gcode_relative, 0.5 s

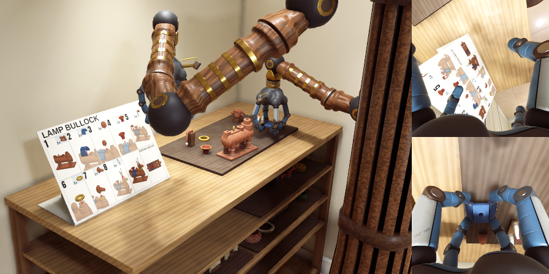R 599 -262 923, 0 0 -100, 86 -51 0, 59, tips 0 -39 178, 39 -2 177, -2 39 178, -41 2 178. L 536 349 1141, 0 0 -100, -87 -50 0, 134, tips 0 81 179, 145 0 158, 0 -73 179, -145 0 158. Base. Camera -652 1270 1654, 68 -63 -37, -67 -74 2

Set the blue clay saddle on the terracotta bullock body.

T1 G91 G1 X-0.9 Y26.8 Z42.9 A0.1 B0.1 C-1.0 S43.9
T1 M100 (index) -0.4 2.1 -0.1
T1 M100 (middle) 1.8 -0.4 -0.8
T1 M100 (ring) 0.0 -1.3 0.1
T2 G91 G1 X0.0 Y0.0 Z0.0 A0.0 B0.0 C0.0 S116.2
T2 M100 (thumb) 0.0 -7.0 -1.0
T2 M100 (index) -4.3 0.0 3.3
T2 M100 (middle) 0.0 12.4 -1.0
T2 M100 (ring) 4.3 0.0 3.2
